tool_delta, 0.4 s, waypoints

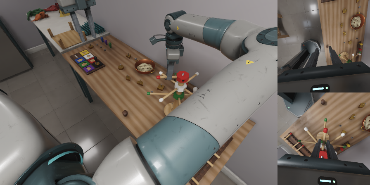R 128 490 557, 0 100 0, 10 0 100, 24. L -242 305 629, 0 100 0, 76 0 65, 44. Base. Camera 803, -4 74 67, 100 5 0

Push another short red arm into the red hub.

R465462460500500517500 L500500500 B500500500
